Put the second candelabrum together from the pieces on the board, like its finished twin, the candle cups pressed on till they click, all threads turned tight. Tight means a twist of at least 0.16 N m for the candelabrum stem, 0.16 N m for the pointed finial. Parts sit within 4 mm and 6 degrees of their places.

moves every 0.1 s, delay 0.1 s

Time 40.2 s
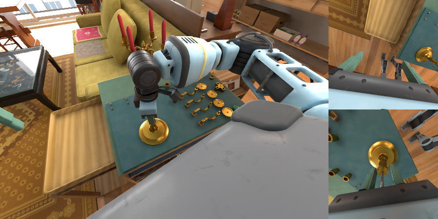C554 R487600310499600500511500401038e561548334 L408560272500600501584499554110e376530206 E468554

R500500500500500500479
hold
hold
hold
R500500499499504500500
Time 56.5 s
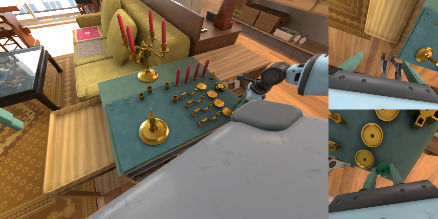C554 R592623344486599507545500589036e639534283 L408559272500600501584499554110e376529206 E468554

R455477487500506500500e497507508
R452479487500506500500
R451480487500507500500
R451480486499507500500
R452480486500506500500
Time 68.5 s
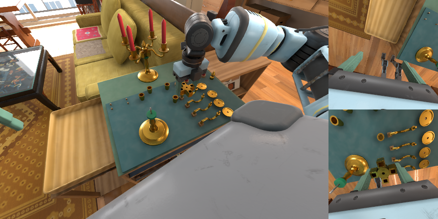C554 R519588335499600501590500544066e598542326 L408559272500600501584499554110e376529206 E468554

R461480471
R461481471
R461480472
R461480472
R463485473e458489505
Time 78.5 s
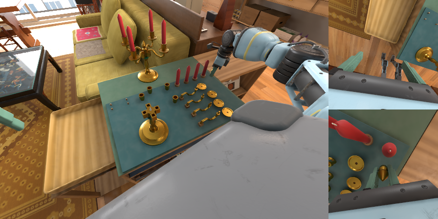C554 R570618401487599507545499590024e600551324 L408560272500600501584499554110e376530206 E468554

R463480462
R463480463
R464481463e508491496
R464481462
R463480462
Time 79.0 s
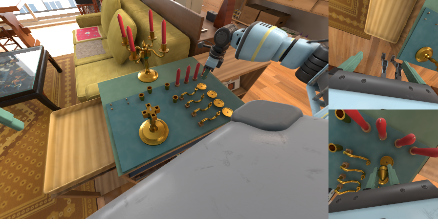C554 R551607381487599507545499590024e610546319 L408560272500600501584499554110e376529206 E468554

R463480462
R463480463
R463480463
R463480463
R463481462e482496511
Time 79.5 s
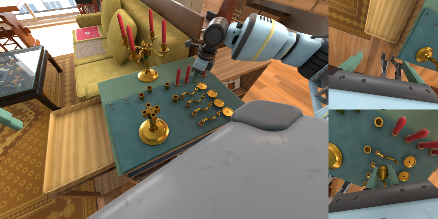C554 R532596360486599507545500590024e609544320 L408559272500600501584499554110e376529206 E468554

R463480462e480493512
R463480463
R464481462
R464481463
R464481463
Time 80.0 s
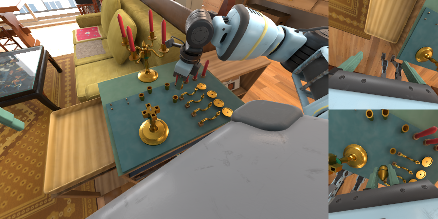C554 R513587340486599507545500590024e597543327 L408560272500600501584499554110e376530206 E468554

R464480462e461488513
R464480462
R464482463
R466486465
R473492472
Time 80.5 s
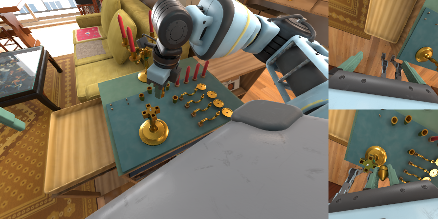C554 R496578321486599507544500590024e575539334 L408560272500600501584499554110e375530206 E468554

R486504485
R496511495
R499510499
R499506500
hold
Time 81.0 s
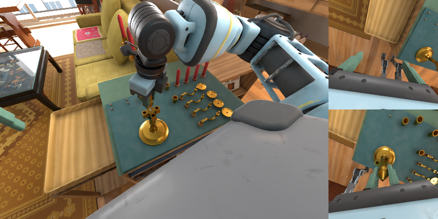C554 R486578311486599506544501590024e565539335 L408560272500600501584499554110e375530206 E468554

hold
R501500500
hold
hold
hold
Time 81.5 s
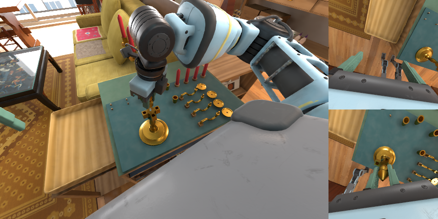C554 R487579311486599506544501590024e566540335 L408560272500600501584499554110e375530206 E468554

R500506499
R501513499e501503500
R501513499
R501508500
R500507500
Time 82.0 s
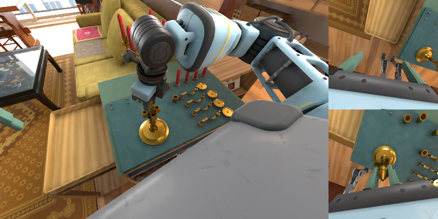C554 R487583311486599506544501590024e566540334 L408559272500600501584499554110e376529206 E468554

R500507500
R500505500
R500503500
hold
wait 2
R501503500500500499517
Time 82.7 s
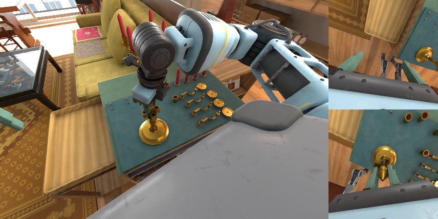C554 R487585311486599506544501590024e566542335 L408560272500600501584499554110e376529206 E468554

hold
R500501500500500500500
hold
R500500500500496500500
R500499500500489500500
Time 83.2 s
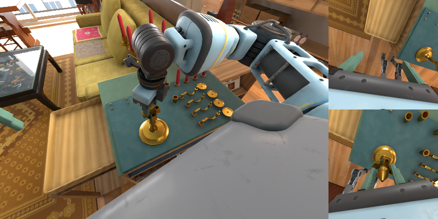C554 R487586311487599506544500590041e566542335 L408559272500600501584499554110e376529206 E468554

R500499500501480499500
R499498499501472499500
R499498499501466499500
R500498499501462498500e500497500
R501498499501461498500
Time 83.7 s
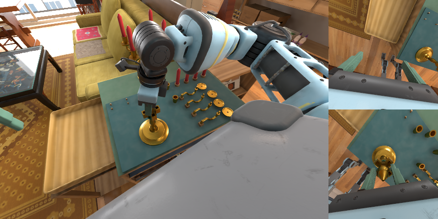C554 R487585311486599502504498600041e567542334 L408559272500600501584499554110e376529206 E468554

R500498499501462498500
R500498499500462498500
R500498499500461498500
R501498500501461499500e496498500
R501498500501462499500
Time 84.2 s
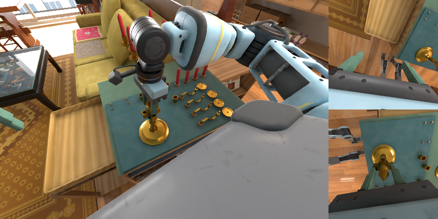C554 R487584310491599495437498578041e565542335 L408560272500600501584499554110e376529206 E468554

R501498500501462499500
R500499500501461499500
R500499500502461499500
R501500500502462500500e495498500
R501501500501462501500
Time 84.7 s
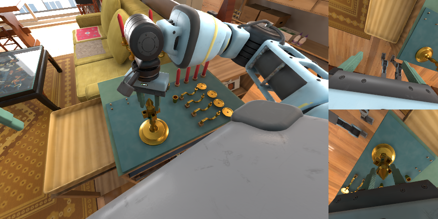C554 R487583310497600494401498516041e562542335 L408560272500600501584499554110e376529206 E468554

R500501500501462501500
R500501501502462501500
R500502501502461501500e499499500
R500502500501461501500
R500501500501462501500
